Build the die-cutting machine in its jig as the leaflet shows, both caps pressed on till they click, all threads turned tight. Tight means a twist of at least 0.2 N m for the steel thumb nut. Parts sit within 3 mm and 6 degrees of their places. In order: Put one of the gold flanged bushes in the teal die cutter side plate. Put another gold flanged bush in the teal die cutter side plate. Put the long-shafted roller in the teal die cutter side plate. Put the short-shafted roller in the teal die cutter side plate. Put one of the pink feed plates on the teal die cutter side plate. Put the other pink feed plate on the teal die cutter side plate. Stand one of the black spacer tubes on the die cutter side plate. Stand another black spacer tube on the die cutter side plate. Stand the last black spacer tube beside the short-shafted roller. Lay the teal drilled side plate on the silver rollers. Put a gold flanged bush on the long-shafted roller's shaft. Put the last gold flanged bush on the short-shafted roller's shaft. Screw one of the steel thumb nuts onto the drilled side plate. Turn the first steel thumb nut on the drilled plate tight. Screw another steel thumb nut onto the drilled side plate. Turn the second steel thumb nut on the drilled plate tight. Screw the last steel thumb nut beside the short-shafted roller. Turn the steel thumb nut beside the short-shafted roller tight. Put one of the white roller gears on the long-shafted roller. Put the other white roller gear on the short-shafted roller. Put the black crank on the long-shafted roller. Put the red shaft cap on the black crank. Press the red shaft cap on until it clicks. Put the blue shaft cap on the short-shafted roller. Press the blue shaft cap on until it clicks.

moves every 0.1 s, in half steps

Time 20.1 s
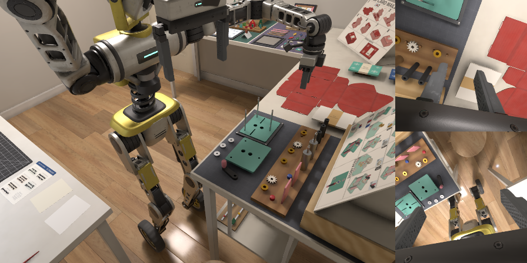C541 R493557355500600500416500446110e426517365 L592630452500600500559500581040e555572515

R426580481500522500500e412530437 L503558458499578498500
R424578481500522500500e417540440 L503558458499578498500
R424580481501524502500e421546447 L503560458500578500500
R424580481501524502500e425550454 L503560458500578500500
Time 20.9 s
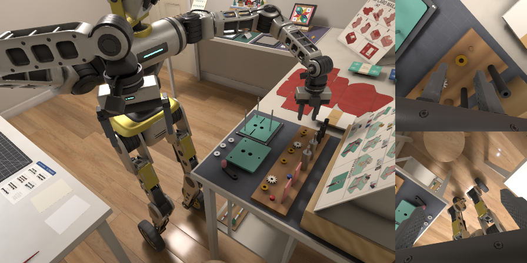C541 R460591346501600499402501478110e390538345 L593657435500600500598500483040e561578496

R426578479501522502500e427580483 L501552487499522498500
R426578481501522502500e426588489 L501532498500506500500
R424578481500524500500
R426578481500524500500
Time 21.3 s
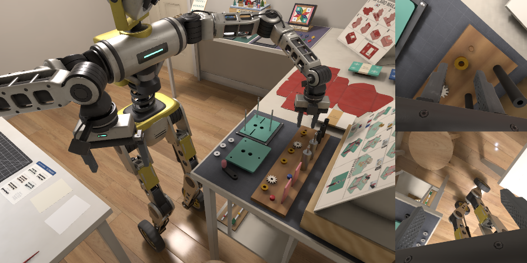C541 R444608342501600500400501495110e374557343 L593663434500600500597500477040e561581493

R426578481501522502500
R431580482501520502500
R437584482500520500500
R456576489500514500500
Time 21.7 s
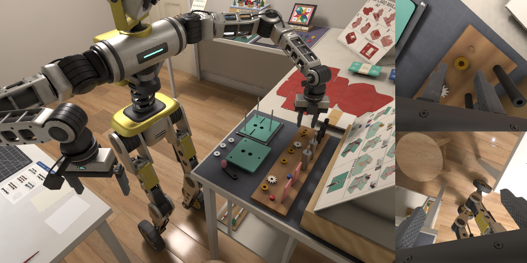C541 R430626338500600500401500511110e360575349 L593663434500600500597500477040e561581493

R480558495
R495534497
R499512498
hold
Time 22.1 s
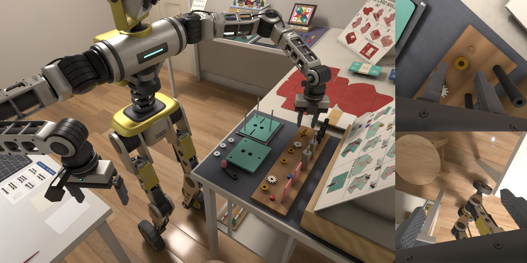C541 R429632338500600500401500511110e358579351 L593663434500600500597500477040e561581493

hold
L500520500
R500500500 L502538499
L502542499
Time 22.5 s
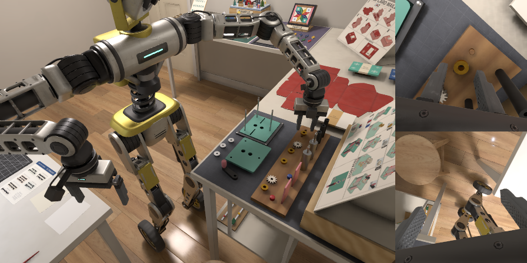C541 R429632338500600500401500511110e358579351 L593668434500600500597500477040e561583492

L500534500
L499520498
L500508500
hold
hold
